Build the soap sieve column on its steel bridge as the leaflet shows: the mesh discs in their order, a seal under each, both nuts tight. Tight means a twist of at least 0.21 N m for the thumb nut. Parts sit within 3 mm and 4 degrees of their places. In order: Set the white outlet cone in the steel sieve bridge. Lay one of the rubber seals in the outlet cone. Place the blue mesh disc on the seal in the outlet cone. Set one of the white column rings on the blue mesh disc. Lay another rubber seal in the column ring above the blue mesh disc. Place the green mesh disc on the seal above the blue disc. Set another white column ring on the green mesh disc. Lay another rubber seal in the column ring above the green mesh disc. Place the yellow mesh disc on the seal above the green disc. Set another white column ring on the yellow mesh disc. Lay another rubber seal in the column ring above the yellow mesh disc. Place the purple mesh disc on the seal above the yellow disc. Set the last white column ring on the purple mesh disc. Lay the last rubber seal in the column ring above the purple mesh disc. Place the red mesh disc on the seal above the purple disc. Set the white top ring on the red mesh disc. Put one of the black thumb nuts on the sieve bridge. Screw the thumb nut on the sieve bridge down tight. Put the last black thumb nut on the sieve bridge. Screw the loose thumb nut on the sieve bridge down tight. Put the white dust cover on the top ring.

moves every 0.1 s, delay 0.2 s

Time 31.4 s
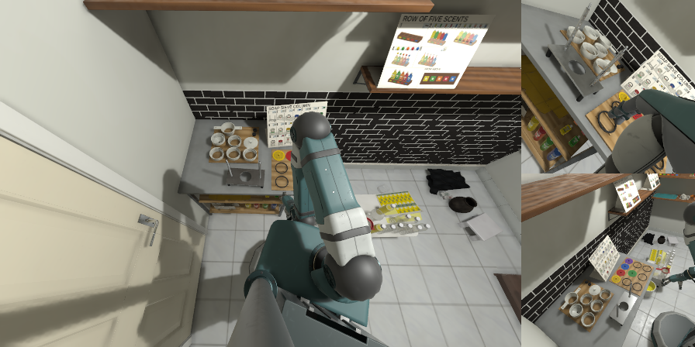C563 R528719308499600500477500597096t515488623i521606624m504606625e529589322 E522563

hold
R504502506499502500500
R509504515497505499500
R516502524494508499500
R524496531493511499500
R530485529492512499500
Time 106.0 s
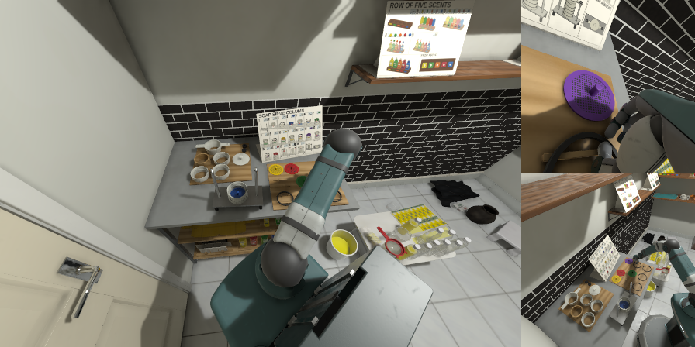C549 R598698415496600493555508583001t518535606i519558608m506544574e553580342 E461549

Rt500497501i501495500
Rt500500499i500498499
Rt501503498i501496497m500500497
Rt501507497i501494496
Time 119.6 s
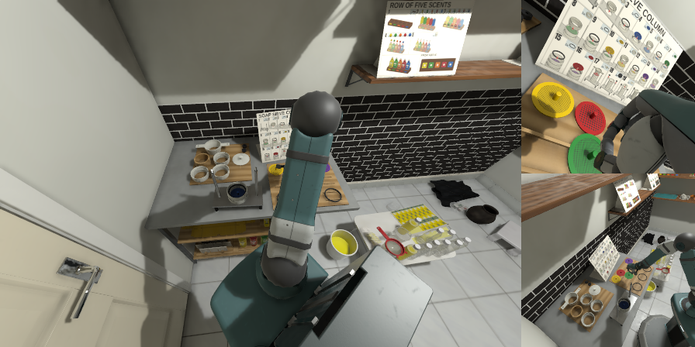C549 R539673401502600505525495597000t518539605i519551606m507544564e523547325 E461549

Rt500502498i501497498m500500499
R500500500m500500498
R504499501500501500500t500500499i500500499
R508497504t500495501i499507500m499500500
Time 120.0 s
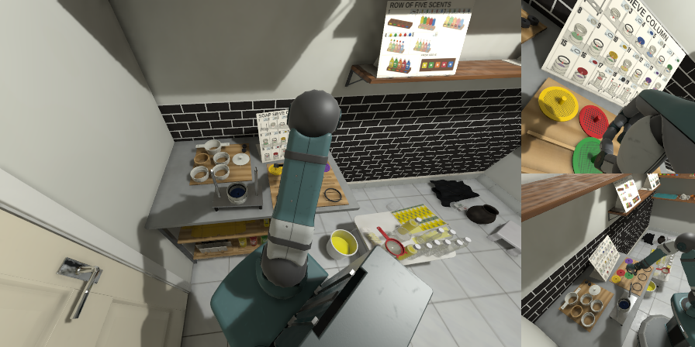C549 R537672401501600505524495597000t517539606i519551608m507544573e522547324 E461549

R514505508500502500500t500491501i498514500m500500502
R521520511501504500500t500489500i498514500
R523528512501504500500t500492500m500500502
R522529511501504500500
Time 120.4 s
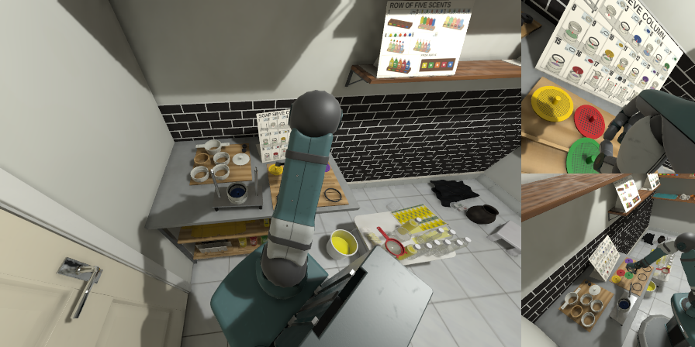C549 R541673403501600505526495597000t517536606i519557608m506544572e524548326 E461549

R516524507
R510519503
R505512501
R501505500500500500500
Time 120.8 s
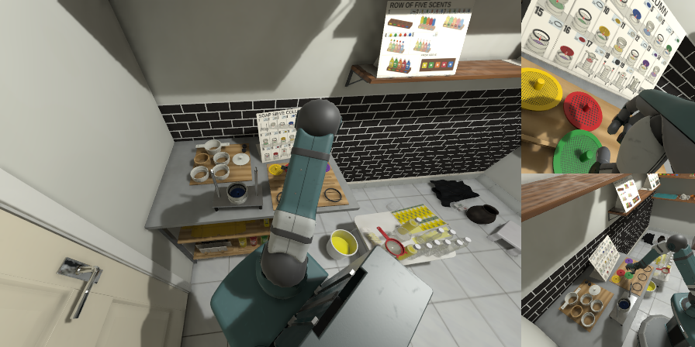C549 R549685408501600505531494595012t517528606i517566607m506543574e529557335 E461549

hold
hold
R500509500
R500518500
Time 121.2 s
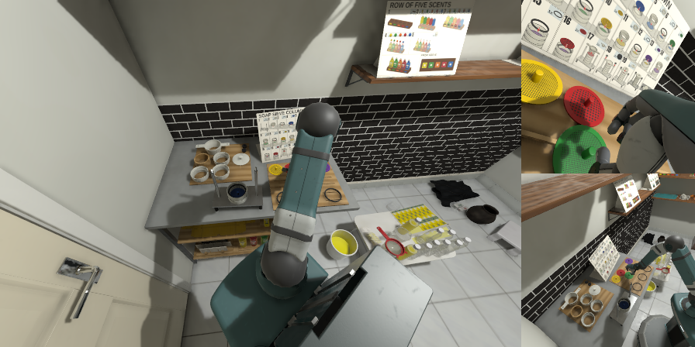C549 R550688408502600505531494595012t518528606i517566607m506543574e530559337 E461549

R500521500
R500517500501500500500
R500510499
hold
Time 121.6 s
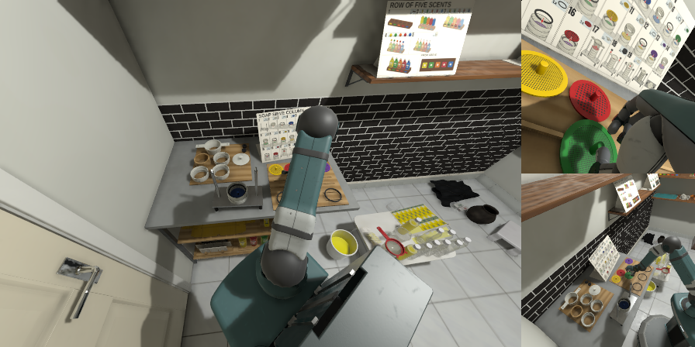C549 R550694408502600505531494595012t518528606i517566607m506543574e531564340 E461549

hold
hold
Rt500505500i500495500
hold
hold
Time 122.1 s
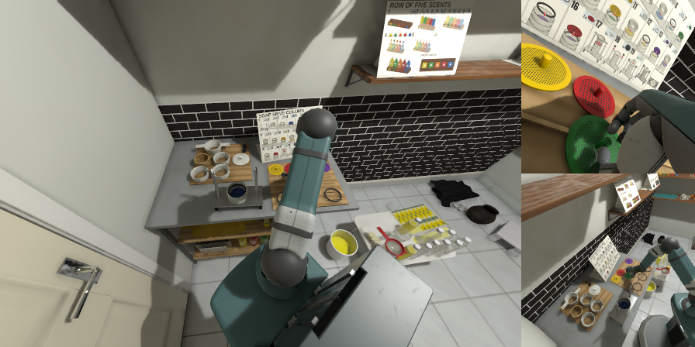C549 R550696408502600506531494595012t518528606i517566607m506543574e532565342 E461549

Ri501495500
Rt500501500i501495500
Rt500497500i501495500
Rt500496500i500495500
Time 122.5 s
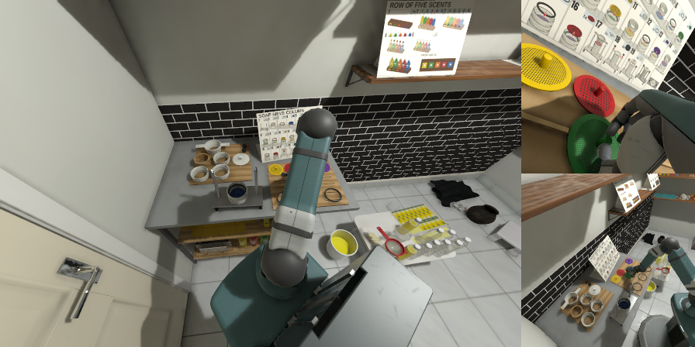C549 R550696408502600506531494595005t518533606i518562608m506543574e532565342 E461549

Ri500495500
Ri500495500
Rt500501500i500499500
Rt500504499i500498498m500500499
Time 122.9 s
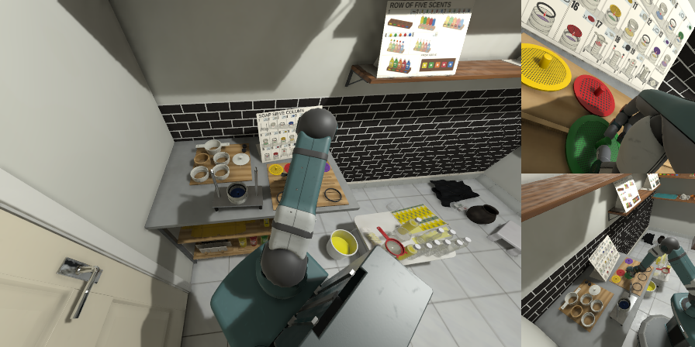C549 R550696408502600506531494595005t517530606i519556608m506543574e532565342 E461549

Rt501507498i501496497m500500497
Rt501507497i502494496
Ri501494496m500500497
Rt500506497i501492496m500500497
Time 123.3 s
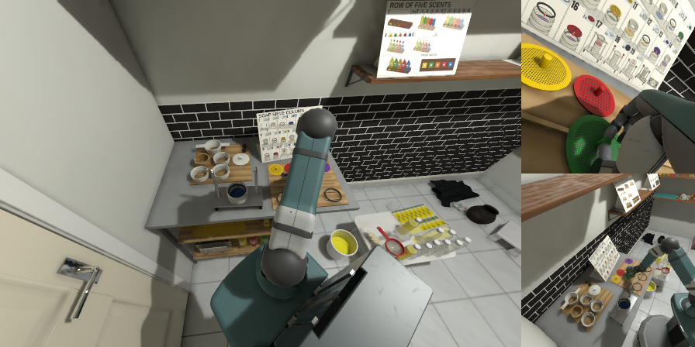C549 R550696408502600506531494595002t518532606i519555608m506544573e532565342 E461549

Rm500500497
Rm500500497
Rm500500497
hold
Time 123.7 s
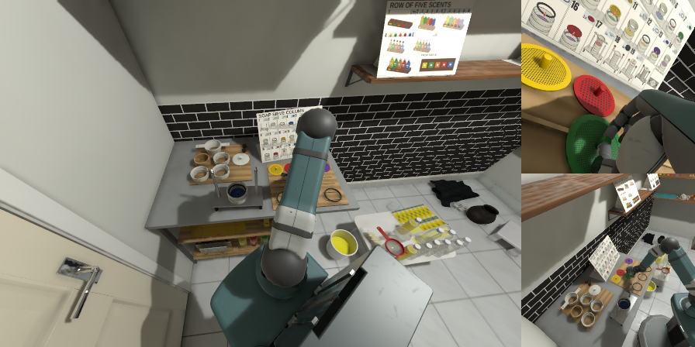C549 R550696408502600506531494595001t518533607i519555608m506544569e532565342 E461549

R500495500m500500497
R500484500
R494472498500499500500m500500497
R486463495500498500500
R477460493499496500500
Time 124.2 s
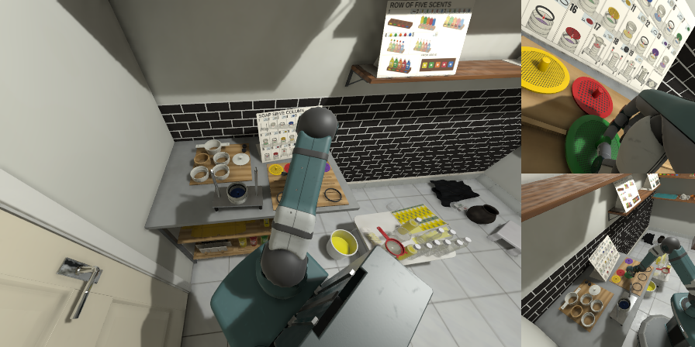C549 R550693408502600506531494595001t518533607i519555608m506544565e531563340 E461549

R470459493499494500500m500501499
R465459494499493500500
R462460495498492501500
R459464495498491501500
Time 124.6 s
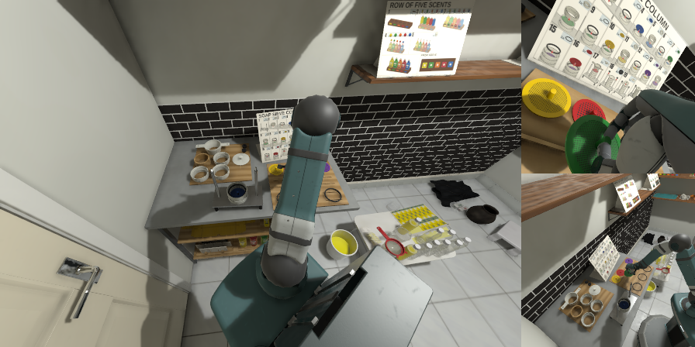C549 R541677405502600506526494597001t518533607i519555608m506544563e524551329 E461549

R454470494499490500500
R450476493500490500500
R447481494500489501500
R445485496499488501500
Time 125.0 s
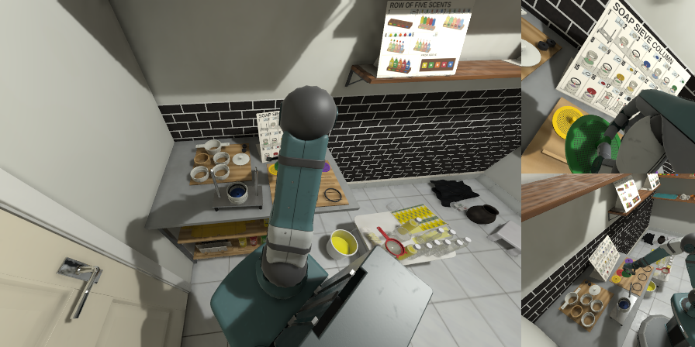C549 R524661403501600504513496599001t518533607i519555608m506545563e516542316 E461549

R444487499498488500500
R443490497498487500500
R443492491499487501500
R446496482499488501500
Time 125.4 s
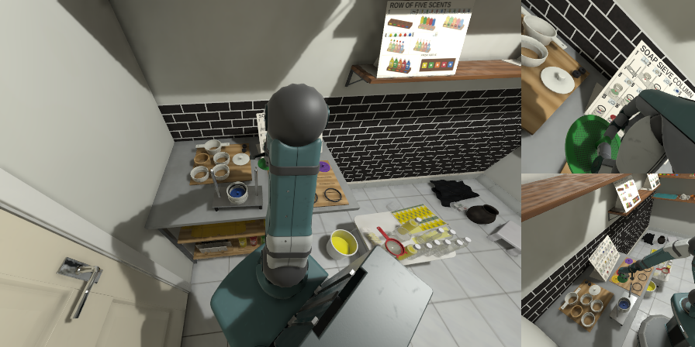C549 R502654401500600503496497600001t518533607i519555608m506545563e510539310 E461549

R450500473500488501500
R456505465501489501500
R462512459502489501500
R471519460503491502500
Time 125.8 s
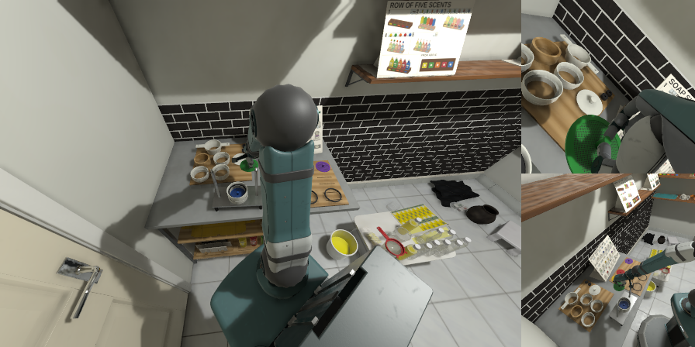C549 R481652394500600503477498597001t518533607i519555608m506545563e505537305 E461549

R482525464502493502500
R490526474501496501500
R495523486
R497516494
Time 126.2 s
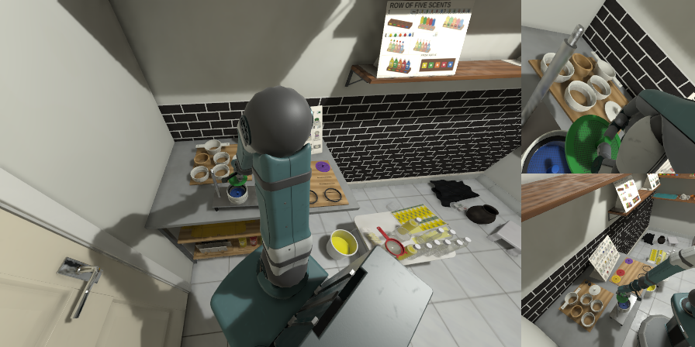C549 R470660378498600506465494593001t518534607i519555608m506545563e502536302 E461549

hold
R499501499500500500500
hold
hold
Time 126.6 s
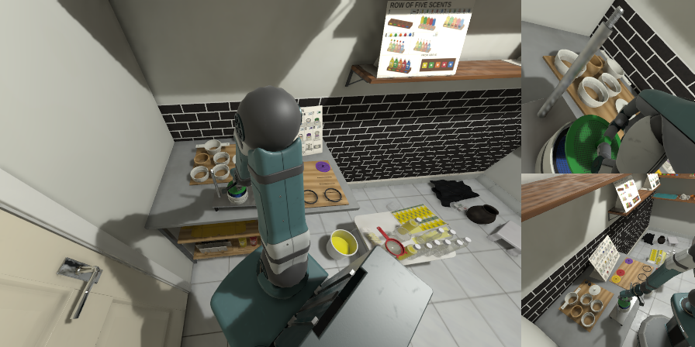C549 R469666374497600506463493593001t518534607i519555608m506545563e500538306 E461549

R500506500500501501500
R501512499
R501513500500501501500
R500510500
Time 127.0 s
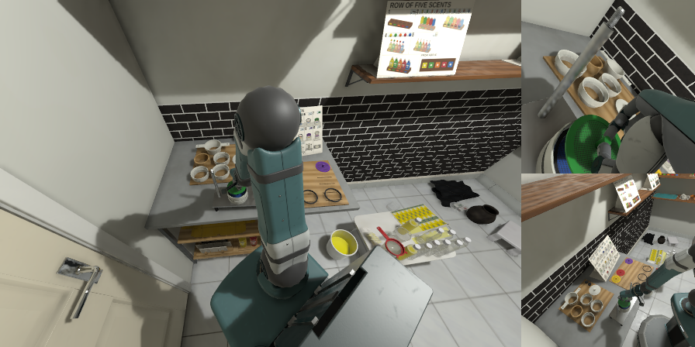C549 R468667374497600506464493593001t518534607i519555608m506545563e499539307 E461549

R500506500
R500505500
R500505500
R500505500
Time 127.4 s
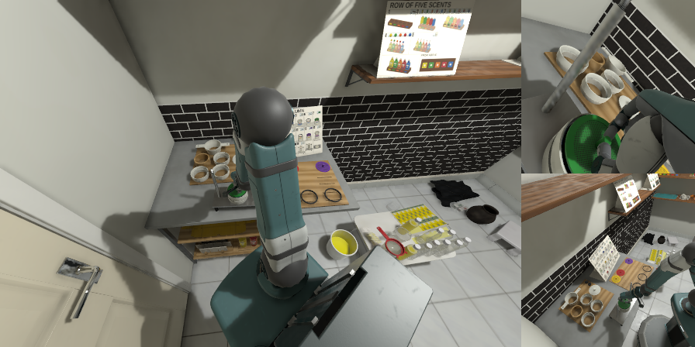C549 R469672374496600506465493593001t518534607i519555608m506545563e497541312 E461549

R500505501
R501505501
R501503500
hold
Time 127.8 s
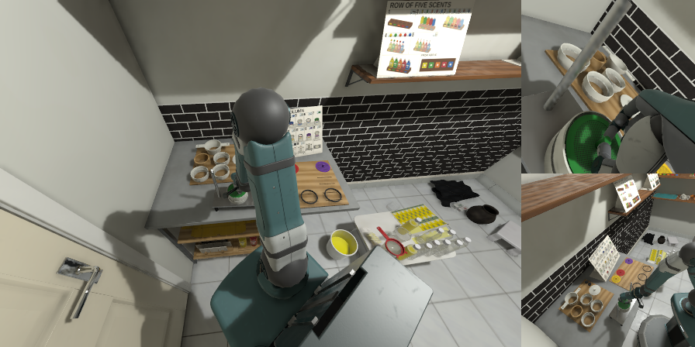C549 R469674374496600507465493593001t518534607i519555608m506545563e496542314 E461549

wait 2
Rt499503499i501495498
Rt500501500i500499500
R500501500t500498500i500502500
Rt500495500i499504499
Rt500491500i499511499m500499503
Rt499492500i498512499m500499506
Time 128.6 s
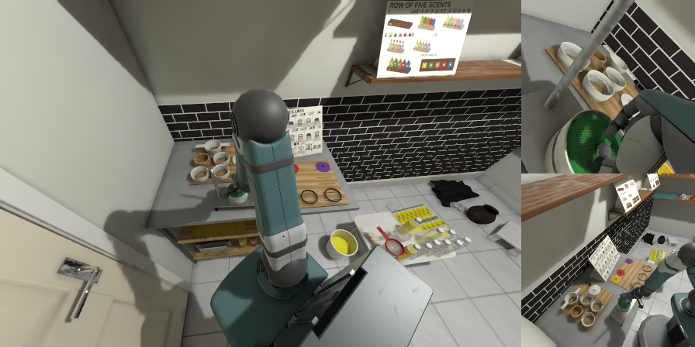C549 R469675374496600507465493593003t518533607i518557609m506545563e496542315 E461549

Rt499498500i499507500
Rm500500506
R500495500t500503500i500499500m500500506
R500488500
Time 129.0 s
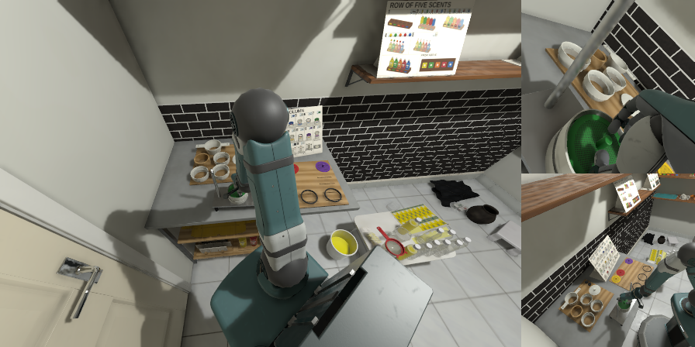C549 R469675374496600506465493593015t517525607i517568608m506543568e496543315 E461549

R500484500m500500503
R500483500
R500487500
R500494500
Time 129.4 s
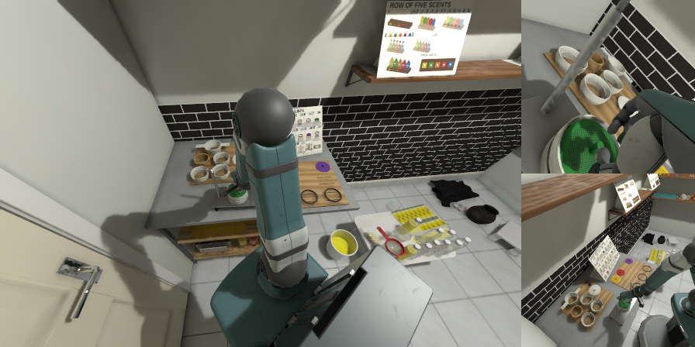C549 R469670374496600507465492593013t517528607i517567608m506543574e498540311 E461549

hold
hold
hold
R498492503t499488502i499512500
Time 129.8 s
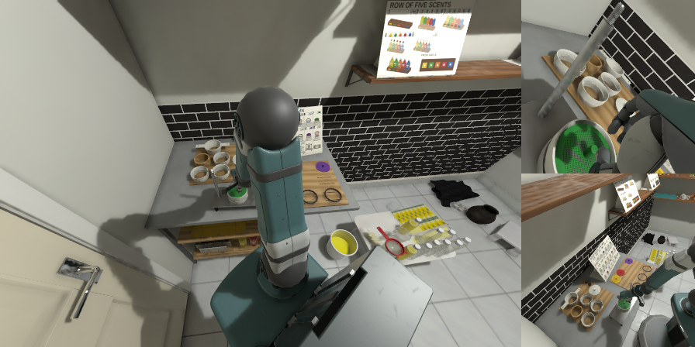C549 R469667374496600507465493593012t517528607i517567608m506543574e499539307 E461549

R495484508500499499500t498484509i498520513
R488484518500497499500t498477516i498531517
R480488528499496498500t498471514i499529512
R475492536498496497500t501475507
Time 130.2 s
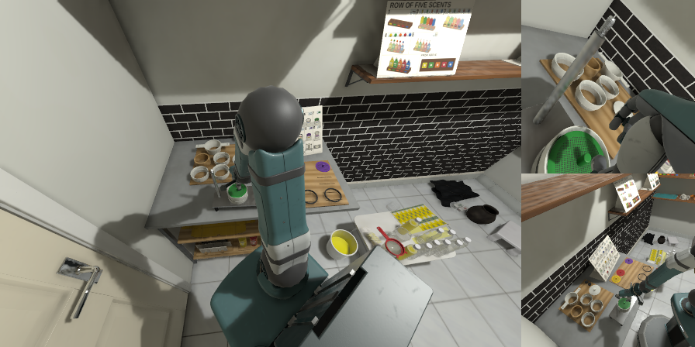C549 R467663376497600507464493593031t516516612i515582616m506543574e500538305 E461549

R473494540497496497500t501484501
R473496542496496497500t500494499
R473498542496496497500
R473504541497496497500
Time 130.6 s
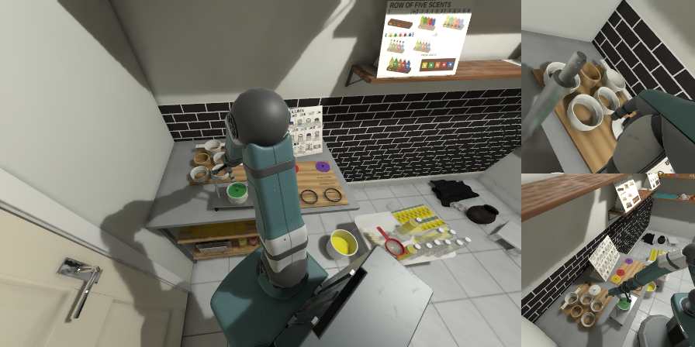C549 R457660392501600502458498591071t516489623i515605623m506543574e496541311 E461549

R473511539499496498500
R476522533501496499500
R479530527503496500500
R483532521504497501500
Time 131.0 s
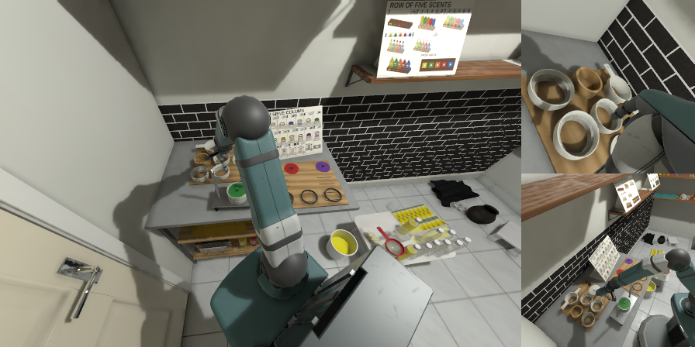C549 R445663409505600498453504588071t515488623i515605623m506543574e489550325 E461549

R487530515504498501500
R492524509
R496518504
R499510501
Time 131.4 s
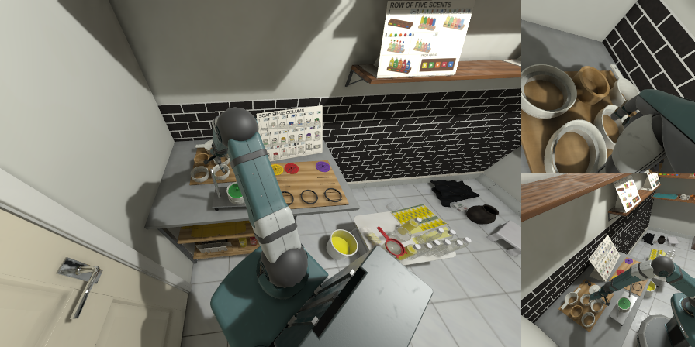C549 R439675417506600502449501586071t515488623i515605623m506543574e483562335 E461549

hold
hold
hold
hold
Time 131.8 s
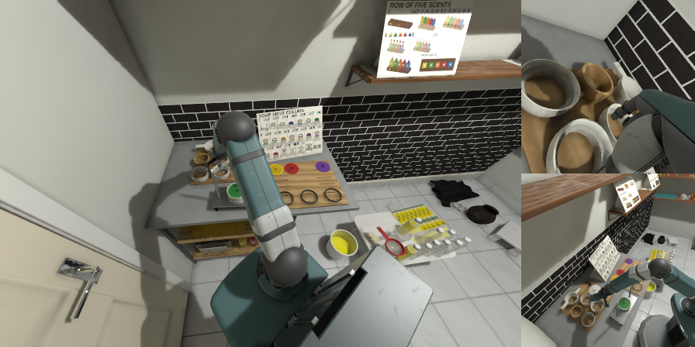C549 R438680419505600503449500586071t515488623i515605623m506543574e481565338 E461549

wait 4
R500510499
R500519499
R500521500
R500517501
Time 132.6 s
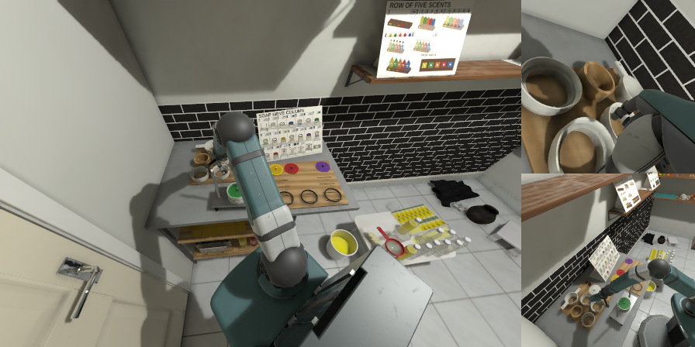C549 R438683418505600503449500586071t515488623i515605623m506543574e481566339 E461549

R500510500
hold
hold
hold
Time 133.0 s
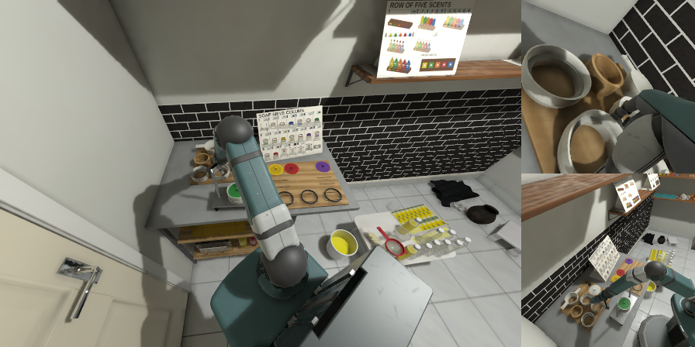C549 R438689418505600503449500586071t515488623i515605623m506543574e480570341 E461549

hold
Rt500501500i500498501
Rt500511501i500483499
Rt500515501
Rt500509502i500491501
Rt500509502i501492504m500500499
Rt499512503i501484506m500500497
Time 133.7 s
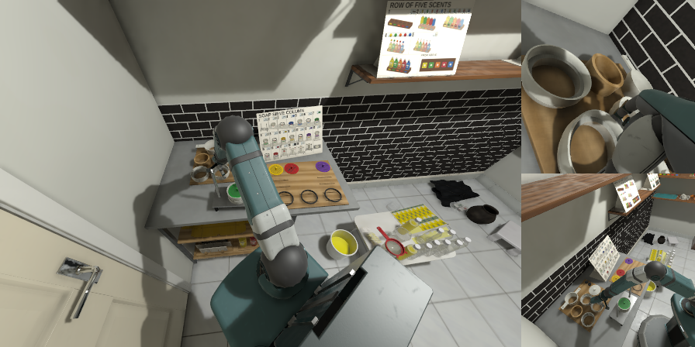C549 R438689418505600503449500586066t515491623i515600622m506543574e479570341 E461549

Rt500516503i501482504
Rm500500497
Rm500500497
Ri500484503m500500497
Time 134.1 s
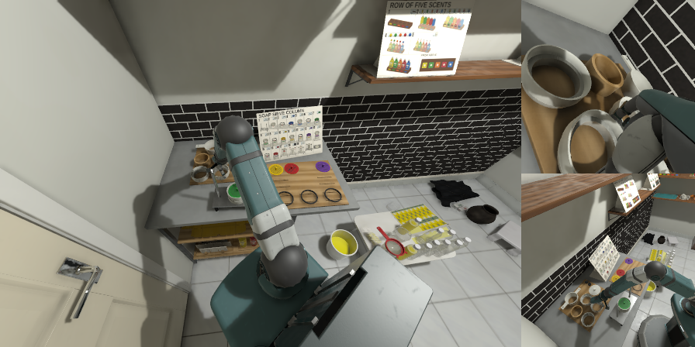C549 R438688418505600503449500586066t515491624i515601625m506543571e480570341 E461549

hold
Rm500500497
R500499500
R500498500
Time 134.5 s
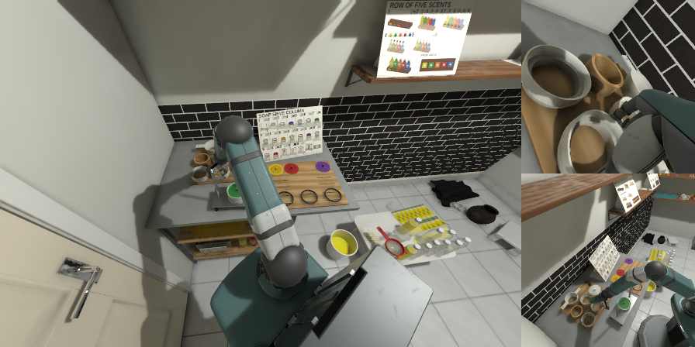C549 R438688418505600503449500586066t515491624i515601625m506543568e479570341 E461549

R500493500m500500497
R500485500
R503475497499500499500
R507467493498500498500m500501499
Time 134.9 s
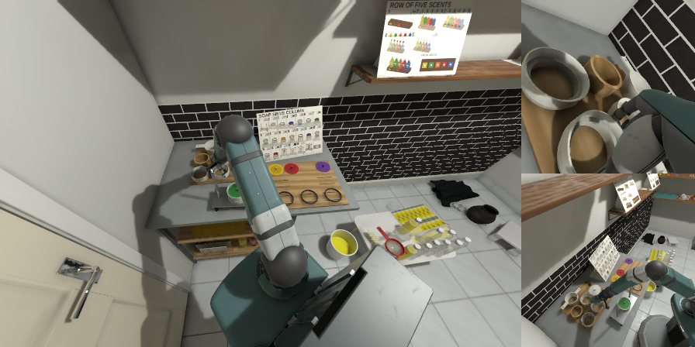C549 R438686418505600503449500586066t515491624i515601625m506544565e480569340 E461549

R513461486496501498500
R517457480495501498500
R521461473495501498500
R525467466497502498500
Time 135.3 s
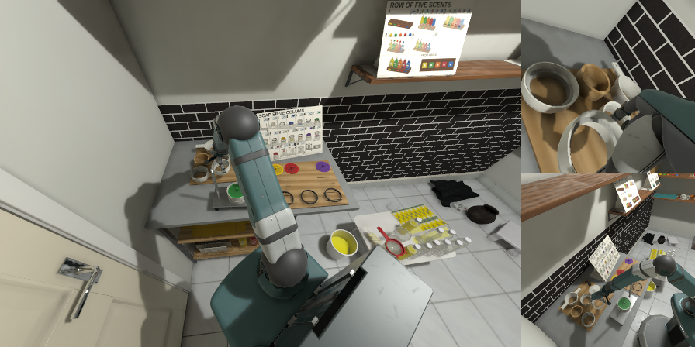C549 R442672414507600499450504586067t515491624i515601625m506544563e484560334 E461549

R527474461499502500500
R527480457501501500500
R528484455502501501500
R529486454502502501500
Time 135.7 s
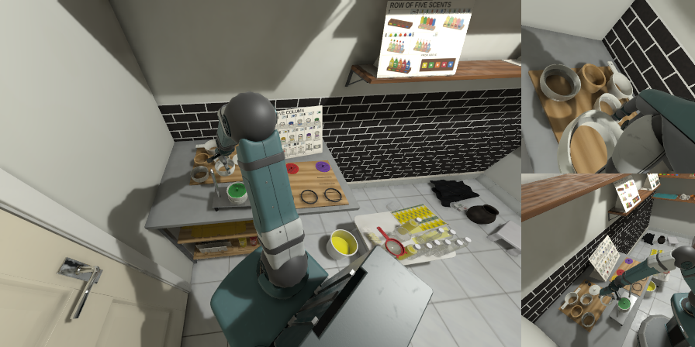C549 R452658399508600497452506587067t515491624i515601625m506545563e492546320 E461549

R527490457502502501500
R524495461502502501500
R518502471502501501500
R511510483
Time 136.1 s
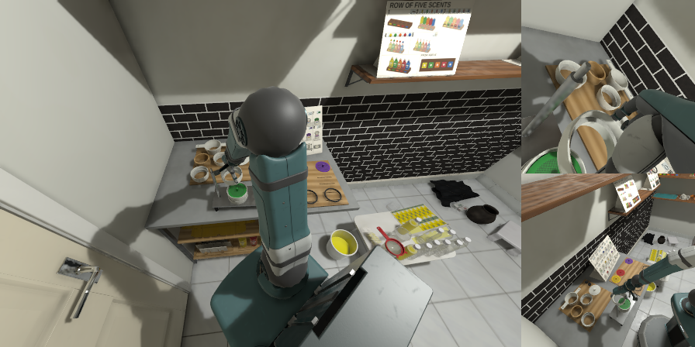C549 R464653380506600501454502589067t515491624i515601625m506545563e500537302 E461549

R506510492500500500500
R502505498
hold
hold
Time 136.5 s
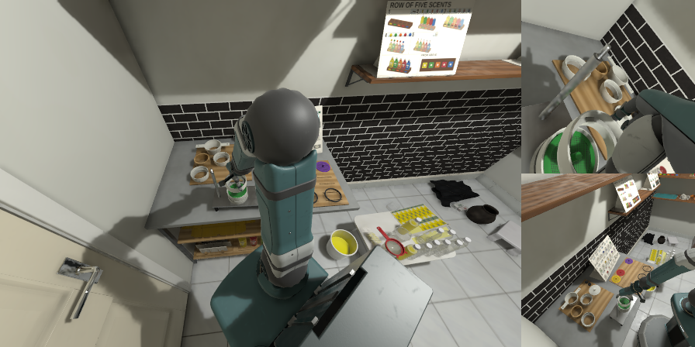C549 R468656373505600503454500589067t515491624i515601625m506545563e503535296 E461549

R500506500
R500513499500501501500
R500515499
R500513500
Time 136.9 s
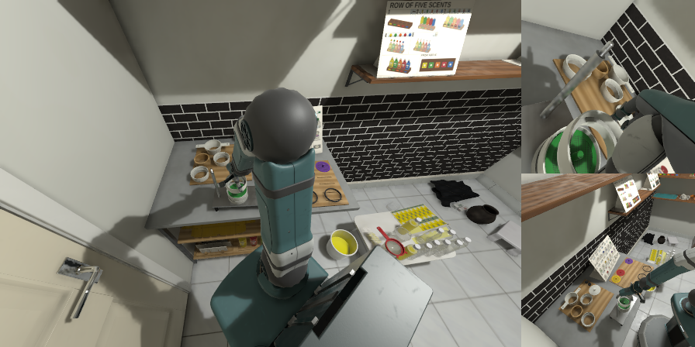C549 R468658373505600503454500589067t515491624i515601625m506545563e503535297 E461549

R501510500
R501507500
R500505499
R500504500
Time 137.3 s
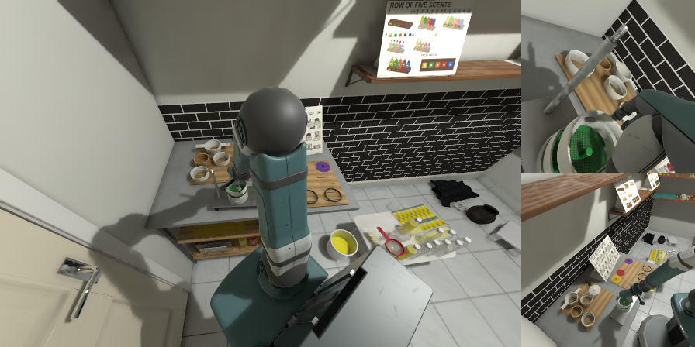C549 R468663373505600503455499589067t515491624i515601625m506545563e501537302 E461549

R500504500
R500503500
R500503500
R500503500
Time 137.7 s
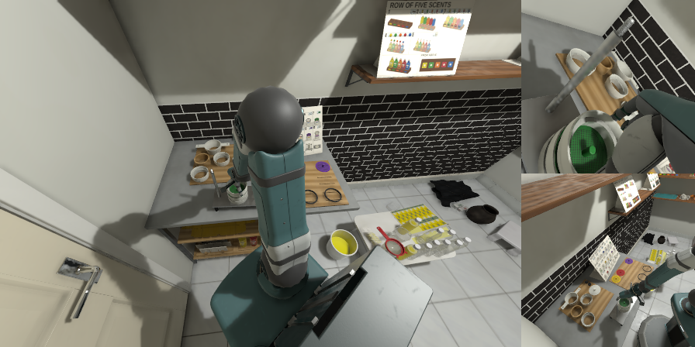C549 R468665373505600503455499589067t515491624i515601625m506545563e500537304 E461549

hold
Rt501518503m500501499
hold
hold
Rt501509502i500492502
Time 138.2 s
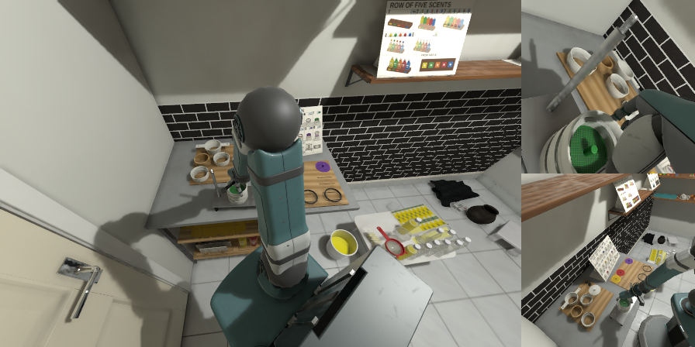C549 R468666373505600503455499589067t515491624i515601625m506545563e499538305 E461549

Rt499500500i500499500m500499501
Rt500498500i500502500
Rt500496499i500503499
Rt500496499i500505499m500499503
Rt500498499m500500506
Rt500501500m500500506
Ri500502500m500500506
